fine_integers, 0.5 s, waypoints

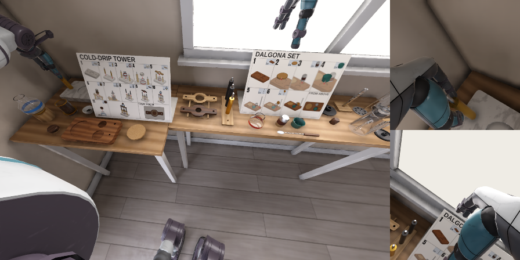R 781 -78 383, -1 1 -100, 94 34 0, 119, tips 21 -14 152, 30 130 154, 6 130 155. L 560 965 131, 1 -1 -100, -21 -98 1, 15, tips 20 -33 153, 23 -82 154, 9 -54 85. Base. Camera 219 25 556, 52 19 -83, 35 -94 0
78072,-7759,38260,-18005,-25617,-56,11900,2133,-1358,15191,2991,12958,15360,578,13026,15451,55976,96467,13102,31153,-3341,135,1484,2039,-3267,15301,2292,-8211,15428,914,-5371,8506,0,0,0

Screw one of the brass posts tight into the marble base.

78085,-7775,38253,-17999,-25613,-64,11900,2124,-1353,15192,2996,12954,15362,572,13022,15453,55864,96195,13028,29782,9799,-89,1658,2072,-3258,15319,2270,-8328,15426,880,-5310,9086,-4,2,1
